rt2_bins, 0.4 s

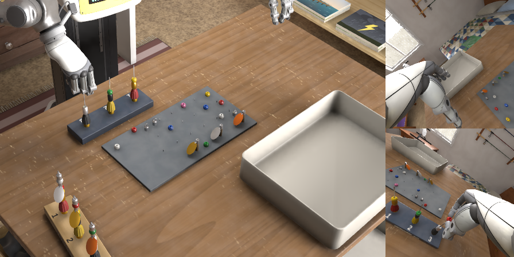R 542 -308 144, 2 7 -100, 99 14 2, 3, tips 17 37 122, 19 64 123, 7 48 74, -10 44 66. L 678 134 323, 0 0 -100, -100 0 0, 104, tips 9 10 133, 25 -112 135, 6 -113 135, -11 -113 131. Camera 1686 -809 1203, -58 43 -69, 56 83 5

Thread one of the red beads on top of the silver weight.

0 128 128 110 128 128 128 254 128 128 128 128 128 128 128 128 128 128 128 128 128 128 128 128 128 128 0 128 128 128 128 128 128 128 128 128 128 128 128
